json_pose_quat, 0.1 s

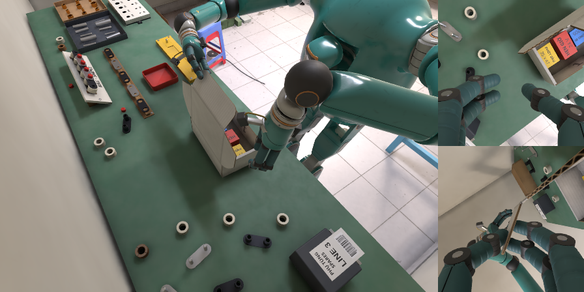R 553 -80 254, 22 97 -13, -48 -1 -87, 0, tips 0 -11 146, 12 9 146, -12 0 143. L 557 219 249, 14 -18 -97, -60 -80 6, 26, tips 0 22 145, 12 -21 146, -12 -21 146. Base. Camera 792 466 751, -27 -51 -82, -88 48 -1
{"right": {"position": [0.553, -0.080, 0.254], "rotation": [0.653, -0.705, 0.263, 0.087], "gripper": 0.000, "thumb": [0.000, -0.011, 0.146], "index": [0.012, 0.009, 0.146], "middle": [-0.012, 0.000, 0.143]}, "left": {"position": [0.557, 0.219, 0.249], "rotation": [0.062, 0.944, -0.309, 0.096], "gripper": 0.026, "thumb": [0.000, 0.022, 0.145], "index": [0.012, -0.021, 0.146], "middle": [-0.012, -0.021, 0.146]}, "base": [0.000, 0.000, 0.000]}

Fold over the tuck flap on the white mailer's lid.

{"right": {"position": [0.551, -0.081, 0.237], "rotation": [0.679, -0.710, 0.184, 0.003], "thumb": [0.000, 0.021, 0.126], "index": [0.012, -0.015, 0.134], "middle": [-0.012, -0.014, 0.135]}, "left": {"position": [0.566, 0.215, 0.247], "rotation": [0.089, 0.891, -0.424, 0.137], "gripper": 0.028, "thumb": [0.000, 0.023, 0.146], "index": [0.012, -0.022, 0.147], "middle": [-0.012, -0.022, 0.147]}}
